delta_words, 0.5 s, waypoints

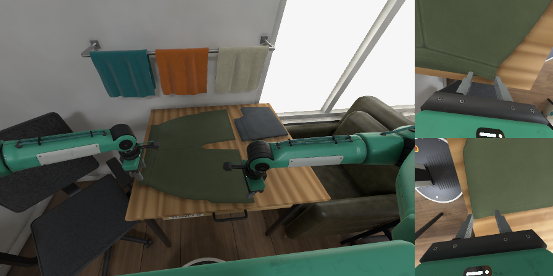R 157 589 295, 1 100 1, -10 -1 99, 50. L -280 590 371, 0 100 0, 9 0 -100, 50. Base. Head -6 46. Camera 1449, 0 72 69, 100 0 0

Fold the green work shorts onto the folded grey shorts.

R right 3 down 42 L right 5 down 43 near 6 cw 1 B500500500
